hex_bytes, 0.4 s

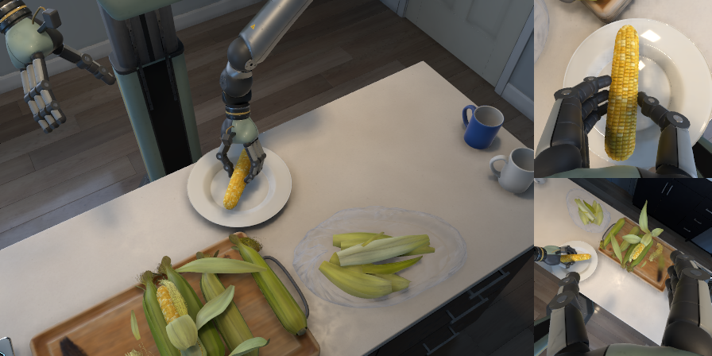R -328 602 632, 56 73 -40, -39 -20 -90, 126, tips 0 -75 145, 23 74 147, 0 74 147, -23 74 147. L -76 1001 775, 2 87 -49, -94 19 29, 35, tips 0 27 145, 23 -24 147, 0 -26 146, -23 -23 146. Camera 1063, -1 80 60, 100 1 0

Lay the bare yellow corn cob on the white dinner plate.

7FD8048018008008000008008008008008008008008008008008008007B381D880800800800D65800800800800800800800800800800800800
